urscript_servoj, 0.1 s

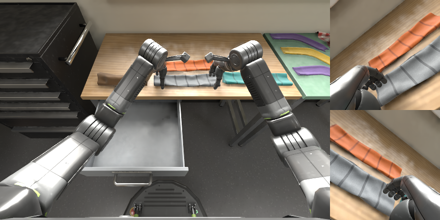R joints 47 28 -29 91 31 -85 28, 590 -223 837, -6 6 -100, 100 -1 -6, 70, tips 15 5 124, 21 89 125, 4 89 125, -12 90 122, -28 90 109. L joints 52 0 -37 80 10 -90 37, 593 10 837, -6 -5 -100, -100 1 6, 70, tips 15 -4 125, 21 -89 125, 4 -89 125, -13 -90 122, -27 -92 108. Torso joints 247. Base. Head 0 52. Camera 109 -1 1322, 55 0 -84, 0 -100 0
servoj([0.8184, 0.4900, -0.4975, 1.5958, 0.5341, -1.4812, 0.4865]) # right
rq_move(70) # right
set_thumb([0.015, 0.005, 0.124]) # right
set_index([0.021, 0.089, 0.125]) # right
set_middle([0.004, 0.089, 0.125]) # right
set_ring([-0.012, 0.090, 0.122]) # right
set_little([-0.028, 0.090, 0.109]) # right
servoj([0.9059, 0.0026, -0.6395, 1.4037, 0.1788, -1.5647, 0.6492]) # left
rq_move(68) # left
set_thumb([0.015, -0.004, 0.125]) # left
set_index([0.021, -0.089, 0.125]) # left
set_middle([0.004, -0.089, 0.125]) # left
set_ring([-0.013, -0.090, 0.122]) # left
set_little([-0.027, -0.092, 0.108]) # left
set_torso([0.247])
set_base([0.000, 0.000, 0.0000])
set_head([-0.0001, 0.9065])

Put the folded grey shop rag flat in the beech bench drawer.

servoj([0.8156, 0.4749, -0.5100, 1.5574, 0.5178, -1.4415, 0.4761]) # right
rq_move(71) # right
set_index([0.021, 0.088, 0.125]) # right
set_middle([0.004, 0.090, 0.125]) # right
set_little([-0.028, 0.092, 0.108]) # right
servoj([0.9028, 0.0001, -0.6502, 1.3642, 0.1689, -1.5209, 0.6587]) # left
set_head([-0.0022, 0.9062])
